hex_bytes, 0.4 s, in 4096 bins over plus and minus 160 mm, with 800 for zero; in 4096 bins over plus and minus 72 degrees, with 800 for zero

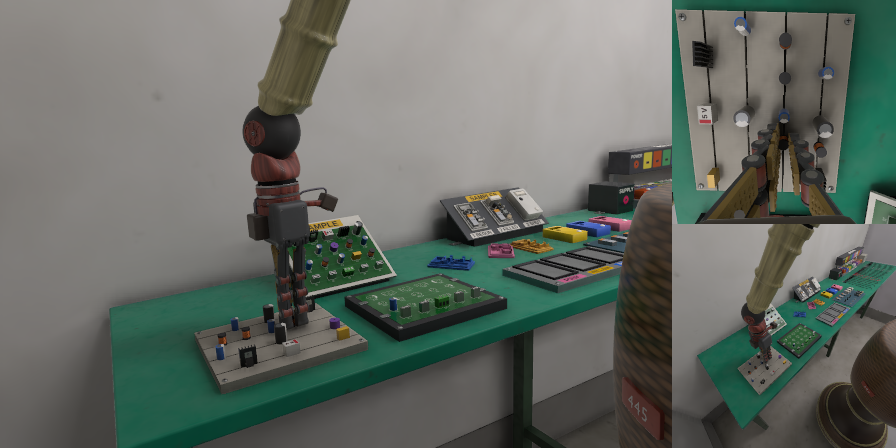R -91 276 685, 0 100 0, -50 0 86, 9. Base. Camera 1111, -1 20 98, 100 7 0

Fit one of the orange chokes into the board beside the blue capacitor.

7BC7EE69A800800800F17800800800
